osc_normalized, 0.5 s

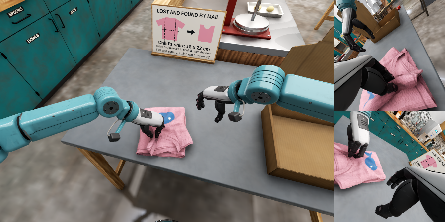R 492 -145 102, 0 0 -100, 78 63 0, 60, tips 15 10 125, 21 84 126, 4 85 125. L 446 45 30, 0 -5 -100, -22 97 -5, 0, tips 15 -36 126, 22 -51 126, 4 -51 126. Base. Head 0 52. Camera 143 0 556, 62 0 -79, 0 -100 0

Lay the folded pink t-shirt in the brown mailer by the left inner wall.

[0.000, 0.000, 0.000, 0.000, 0.000, 0.000, -0.25, 0.000, 0.000, 0.000, 0.000, 0.000, 0.000, 0.000, 0.000, 0.000, 0.000, 0.007, 0.039, 0.000, 0.000, 0.000, 1.00, 0.000, -0.015, -0.004, -0.001, 0.011, -0.003, 0.000, 0.000, 0.000, 0.000, 0.000, 0.000, 0.000, 0.000]
